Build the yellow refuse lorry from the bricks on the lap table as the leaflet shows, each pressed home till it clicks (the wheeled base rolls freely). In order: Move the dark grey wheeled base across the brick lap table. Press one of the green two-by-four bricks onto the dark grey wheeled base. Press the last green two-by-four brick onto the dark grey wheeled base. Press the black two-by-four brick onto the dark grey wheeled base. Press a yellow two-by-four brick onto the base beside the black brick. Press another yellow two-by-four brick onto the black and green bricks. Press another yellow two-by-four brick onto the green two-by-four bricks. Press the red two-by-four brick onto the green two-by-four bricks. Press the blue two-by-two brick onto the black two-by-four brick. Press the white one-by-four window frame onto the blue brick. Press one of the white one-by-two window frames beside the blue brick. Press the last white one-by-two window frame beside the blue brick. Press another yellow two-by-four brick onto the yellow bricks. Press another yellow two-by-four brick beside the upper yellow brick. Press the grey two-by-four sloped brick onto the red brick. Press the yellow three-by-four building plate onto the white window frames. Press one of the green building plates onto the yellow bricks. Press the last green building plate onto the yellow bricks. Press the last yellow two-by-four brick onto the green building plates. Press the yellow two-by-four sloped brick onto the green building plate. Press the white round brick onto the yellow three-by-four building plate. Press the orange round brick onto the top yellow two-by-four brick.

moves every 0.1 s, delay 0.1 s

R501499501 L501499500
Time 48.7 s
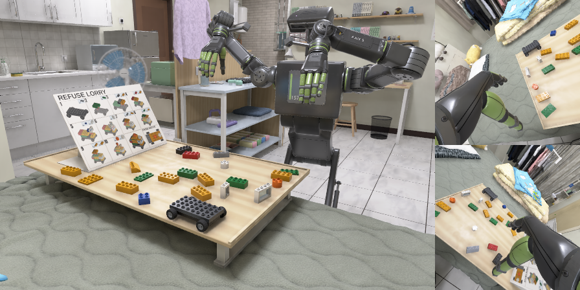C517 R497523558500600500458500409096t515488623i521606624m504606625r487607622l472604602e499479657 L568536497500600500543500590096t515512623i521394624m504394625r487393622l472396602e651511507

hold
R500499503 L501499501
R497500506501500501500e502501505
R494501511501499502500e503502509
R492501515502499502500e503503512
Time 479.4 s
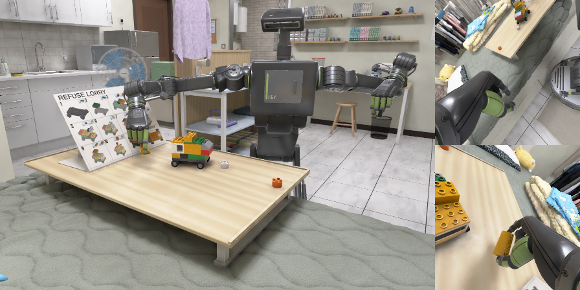C517 R434583518500600500524500403038t515510625i515583626m506544564r490542556l478541551e439541613 L654560550501600500584499554008t515469625i515437625m506456575r490460566l478461559e703544622

R537463508501511499500
R540468508500513499500
R544475509500514499500
R547484510500514498500
R549493510500515498500
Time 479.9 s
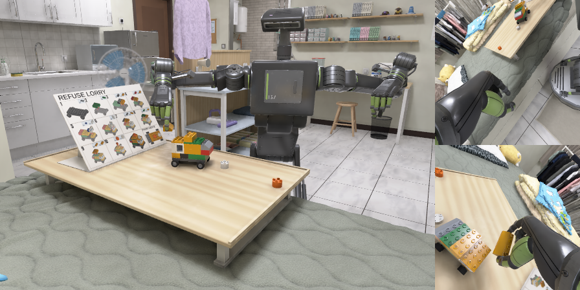C517 R456564522501600500502500400038t515510625i515583626m506545563r490543555l478542551e439535618 L654560550501600500584499554008t515469625i515437625m506456575r490460566l478461559e703544622

R547503510501514499500
R542511508500513499500
R529515506500509499500
R516516503501505499500
R506510501
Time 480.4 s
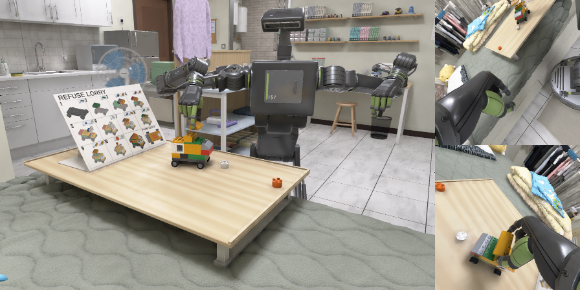C517 R479567528502600499479499402038t515510625i515583626m506545563r490543555l478542551e439540611 L654560550500600500584499554008t515469625i515437625m506456575r490460566l478461559e703544622

hold
hold
hold
hold
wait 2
R500506499499499502500
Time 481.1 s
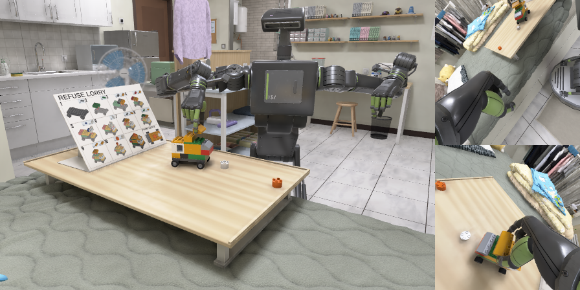C517 R481569528503600500477501403038t515510625i515583626m506545563r490543555l478542551e439541610 L654560550500600500584500554008t515469625i515437625m506456575r490460566l478461559e703544622

R500513498499498503500t503530495e500499502
R499515498500499502500e500499502
R499512499
R500508500
hold
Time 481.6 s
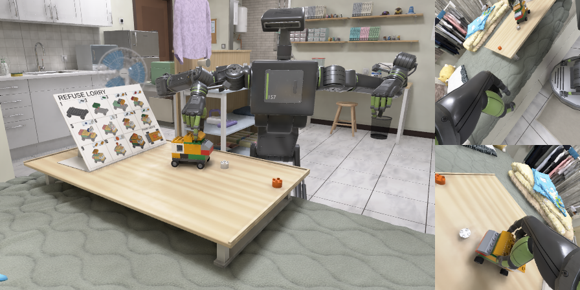C517 R481576528500600499478499402038t515510625i515583626m506545563r490543555l478542551e439541611 L654560550500600500584500554008t515469625i515437625m506456575r490460566l478461559e703544622

hold
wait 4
R498500500500499501500
R497501500
R498501500
R499501500501500500500
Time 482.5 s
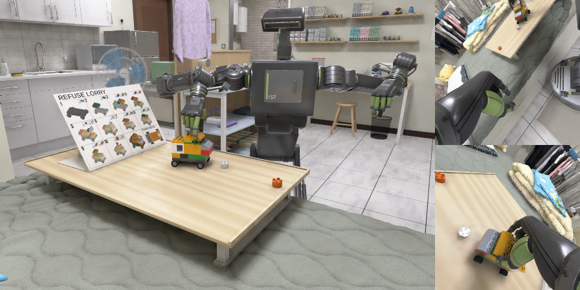C517 R480576528499600499479499402038t515510625i515583626m506545563r490543555l478542551e439540612 L654560550500600500584500554008t515469625i515437625m506456575r490460566l478461559e703544622

R499502499
R500502499
R500503500
R500505500
R500506500
